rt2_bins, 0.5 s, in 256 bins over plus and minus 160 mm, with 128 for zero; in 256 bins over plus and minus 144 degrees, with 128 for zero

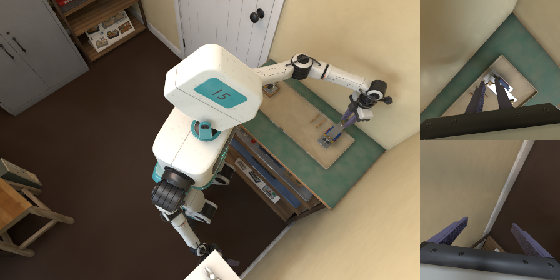R 344 -300 412, 62 14 -77, -78 11 -61, 128. L 571 465 912, 0 0 -100, 51 -86 0, 28. Base. Camera 257 -356 2038, -18 37 -91, 90 44 0

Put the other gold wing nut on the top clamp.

0 128 128 128 128 128 128 0 128 128 120 128 128 128 211 128 128 128
